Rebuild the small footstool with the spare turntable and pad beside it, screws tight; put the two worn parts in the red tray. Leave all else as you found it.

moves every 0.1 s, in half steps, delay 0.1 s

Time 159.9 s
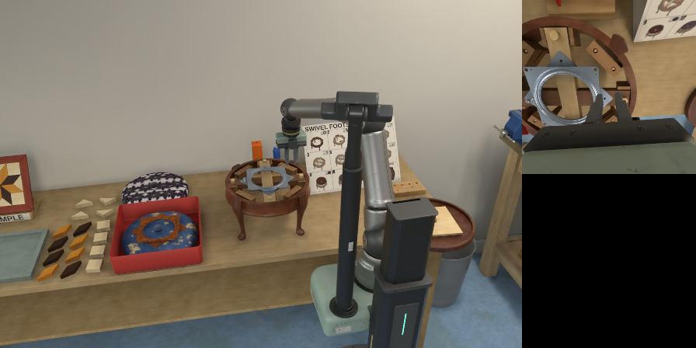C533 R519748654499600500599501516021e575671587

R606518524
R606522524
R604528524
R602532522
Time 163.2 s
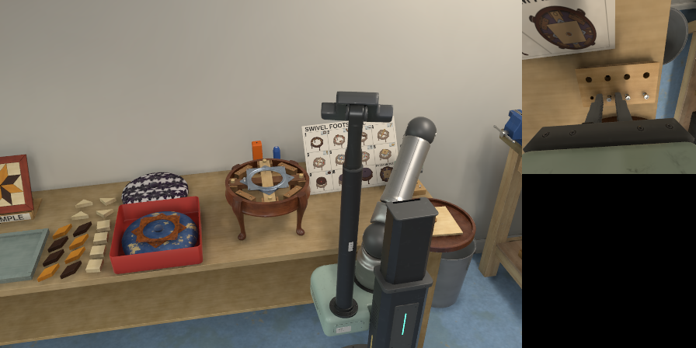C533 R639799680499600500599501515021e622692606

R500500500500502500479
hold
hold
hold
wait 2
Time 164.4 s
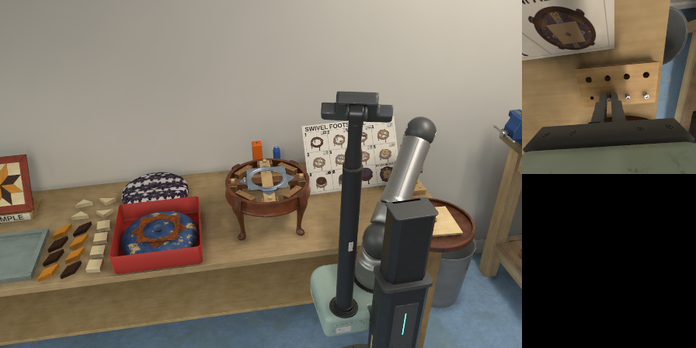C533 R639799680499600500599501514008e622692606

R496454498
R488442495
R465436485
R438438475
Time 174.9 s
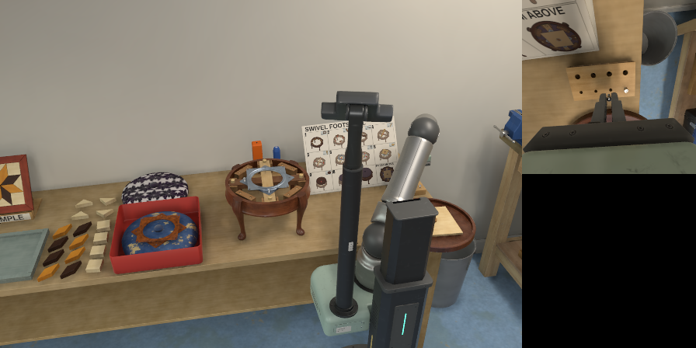C533 R646789681500600500599500515008e623691603

R412444477
R406454475
R402462473
R400464474
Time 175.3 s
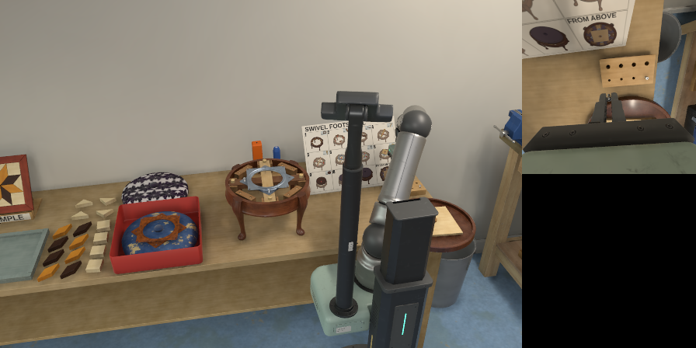C533 R628777677500600500599500515008e613680596

R400464474
R400464474
R400466472
R400466472
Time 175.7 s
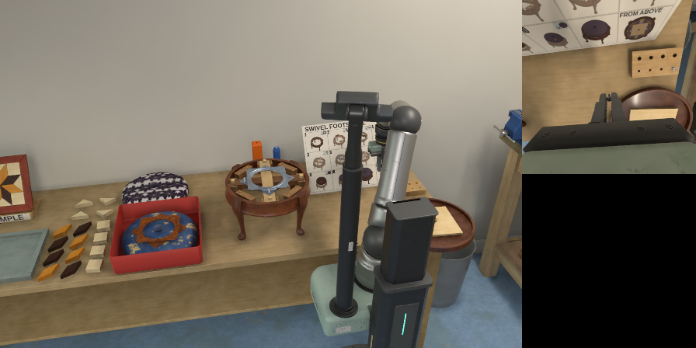C533 R606769671500600500599500515008e602673588

R398466474500498500500e468484470
R398466474
R402468473
R400466474
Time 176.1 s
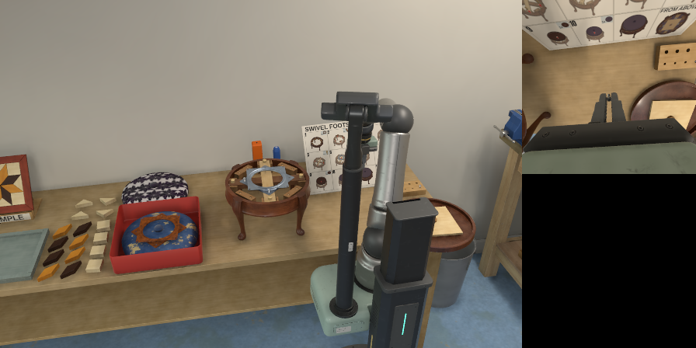C533 R583762665501600500599499515008e593669581

R398466474
R400468474
R400468474
R398468474
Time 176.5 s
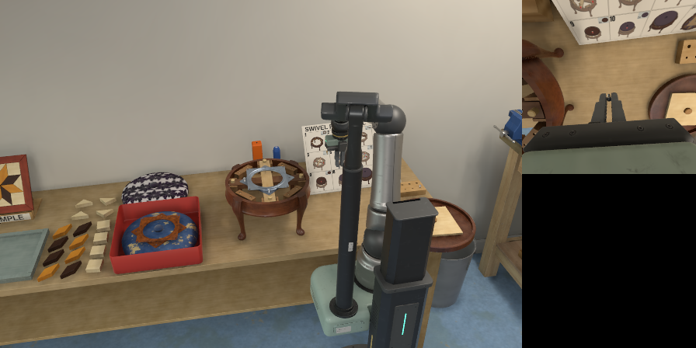C533 R561754659501600500599499515008e587667577

R398470472
R398472474
R398478474
R398486474500498502500
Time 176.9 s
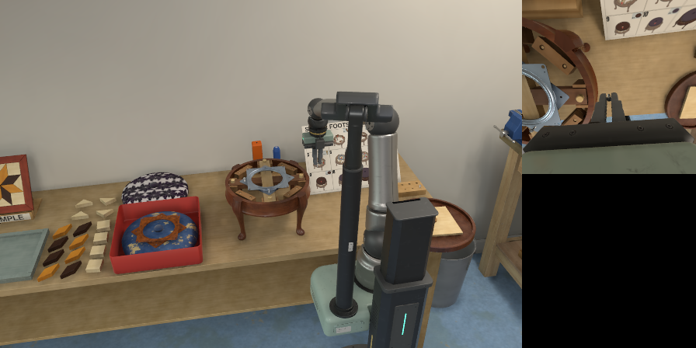C533 R539748653501600500599499515008e581667576

R402506473
R412524477e479514536
R441536485
R473538494
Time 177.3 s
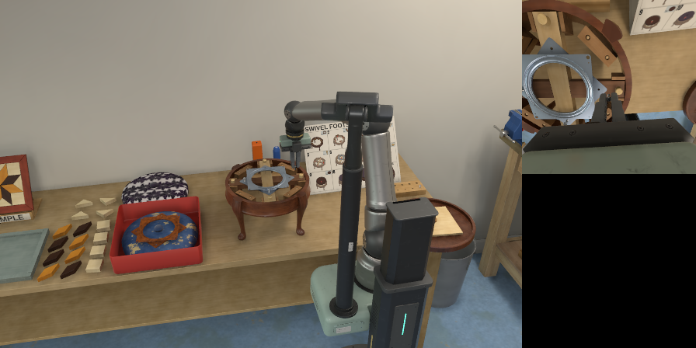C533 R517748647500600500599500516008e576669582

R494524496
R500508500
hold
hold
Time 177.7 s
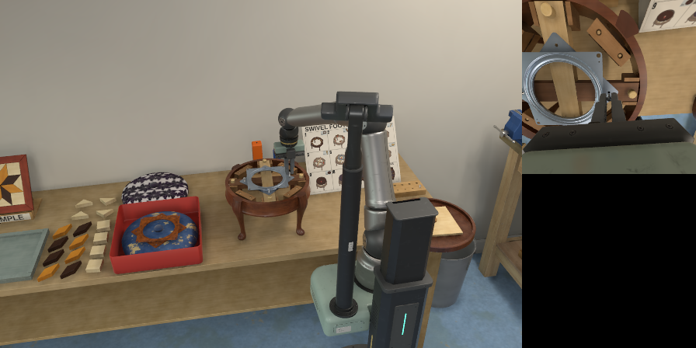C533 R514754646500600500599500516008e575670584

R500506500
R500512500
R500514500
R500512500
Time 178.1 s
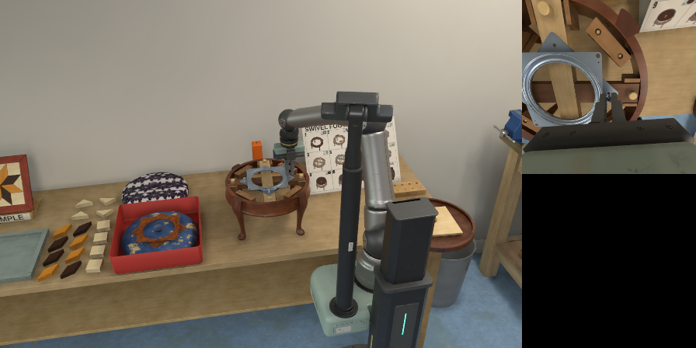C533 R514755646500600500599500516008e575670585

hold
R500502500
hold
hold
R500500500500500500513
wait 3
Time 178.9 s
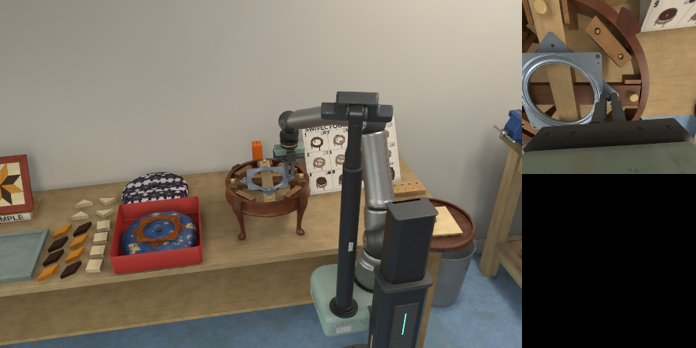C533 R514757646500600500599500516008e575670585

hold
hold
R500490500
R502470502
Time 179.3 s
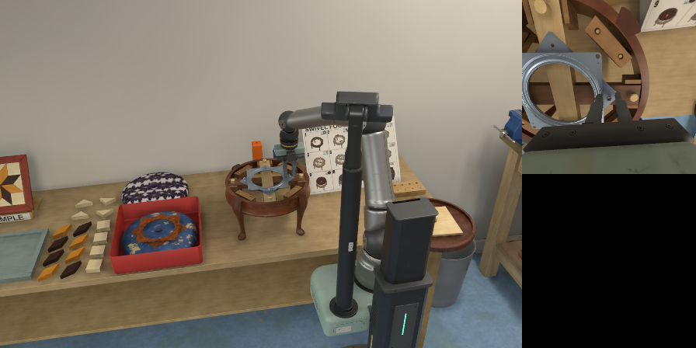C533 R514756646500600500599500516021e575670585

R523460506
R553466514
R580480520
R594498525
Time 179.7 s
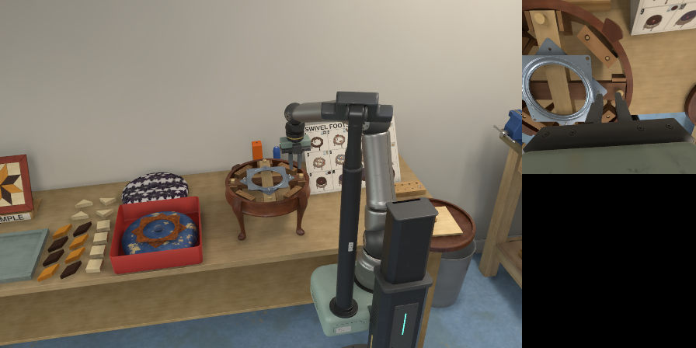C533 R522749648500600501599500516021e577668581

R602510526
R604520526
R602524526
R600528526
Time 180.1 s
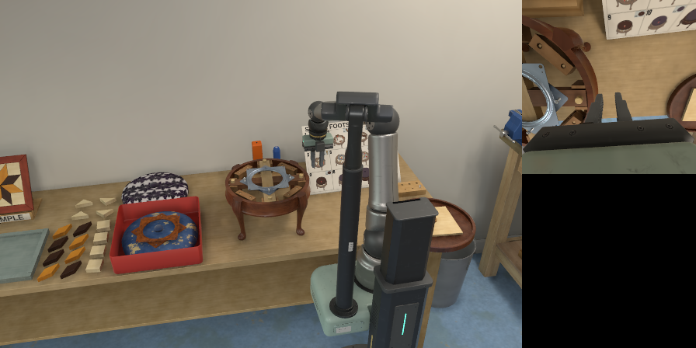C533 R544752654499600500599500516021e582667577

R600530524
R600530526500502498500
R600530526
R600530526e536508519
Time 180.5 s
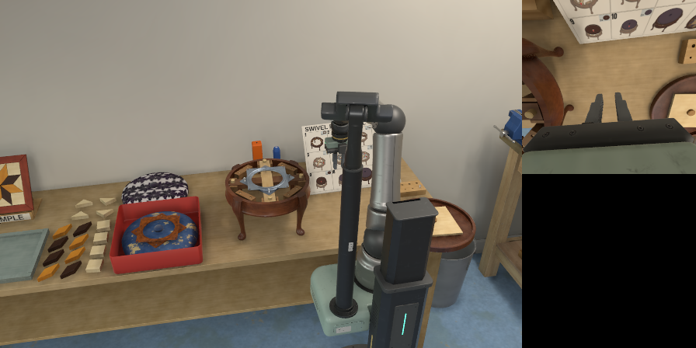C533 R566758660500600500599500516021e587667578

R600530524500500500500
R600530526
R598530527
R600532526
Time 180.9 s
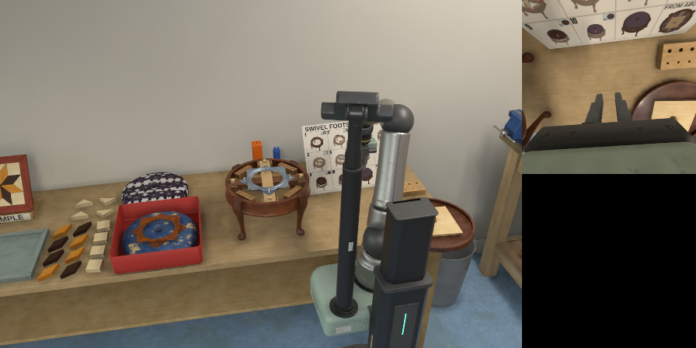C533 R588765665500600500599500516021e595669582

R600532526
R600530524
R600530524
R600532526
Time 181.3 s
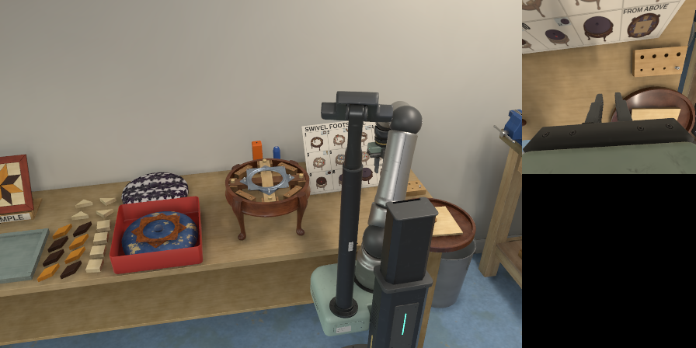C533 R610772671500600500599500516021e603674589

R598532527
R600534524
R598536525e554542530
R598538527500502500500
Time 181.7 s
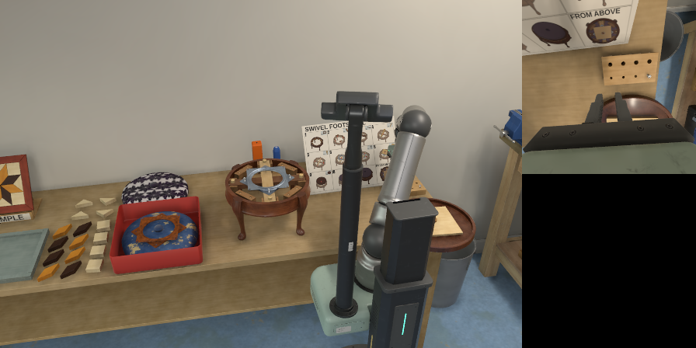C533 R632779677500600500599500516021e614681596

R594542525
R584552522
R565554515
R537548509502500498500
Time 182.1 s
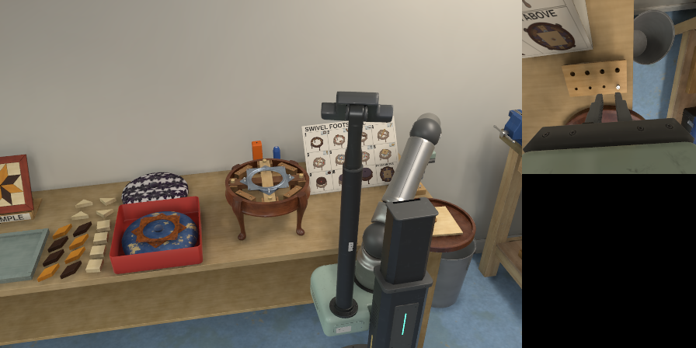C533 R652790681499600499599501515021e625692603

R516534505
R504516502
hold
hold
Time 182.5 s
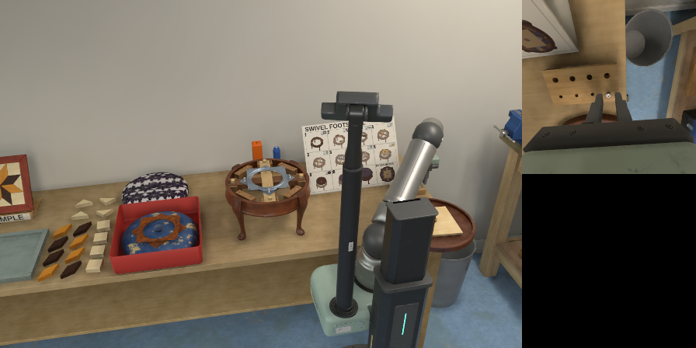C533 R655795682500600500599500515021e628697606

hold
R498506500
R498514500
R498518500
R500516500
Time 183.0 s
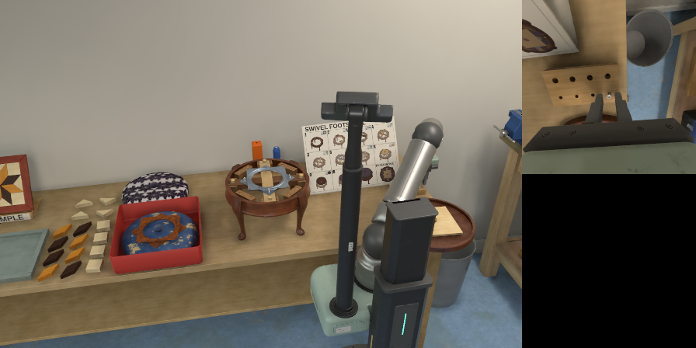C533 R655797683500600500599500515021e628697606

R500510500
hold
hold
R500500500500500500479
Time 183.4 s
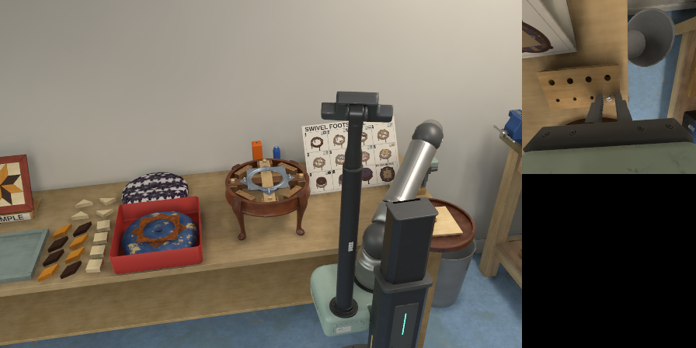C533 R655799682500600500599500515021e629698607

hold
hold
hold
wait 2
R500486500
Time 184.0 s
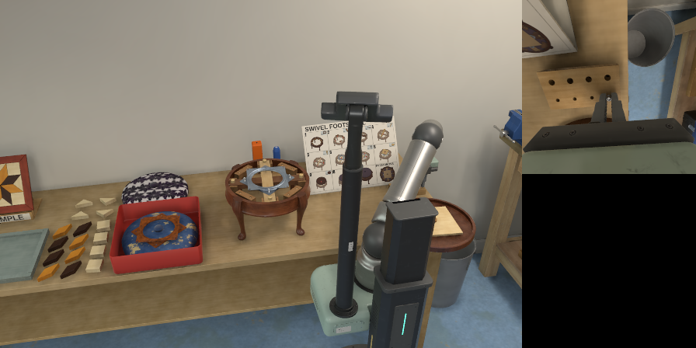C533 R655799682500600500599500515008e629698607

R498470500
R492452501
R484440499
R456434495
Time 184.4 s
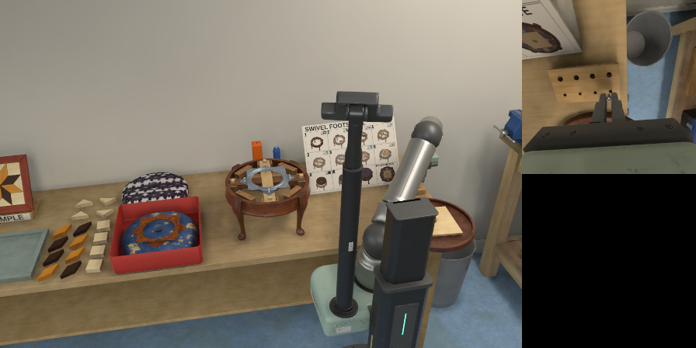C533 R654791683500600500599500515008e627696605

R425438492
R405448491
R399458490e458462477
R397464490
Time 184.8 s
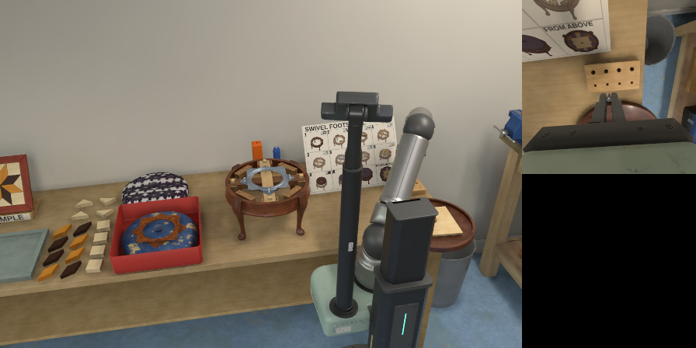C533 R637779681501600500599499515008e618686600

R395466490
R391468490
R393470490
R395470490
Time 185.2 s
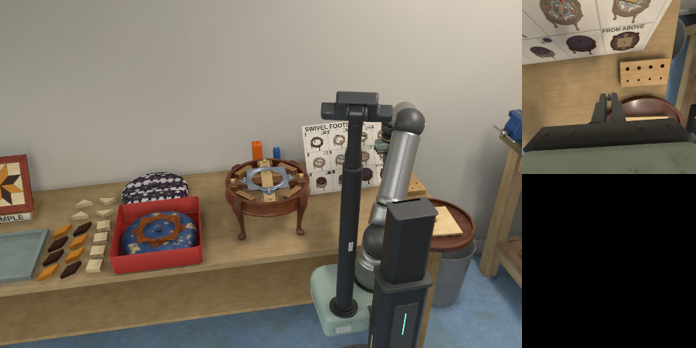C533 R614771679501600500599499515008e608679596

R393470490
R393468490
R395470490
R395470490
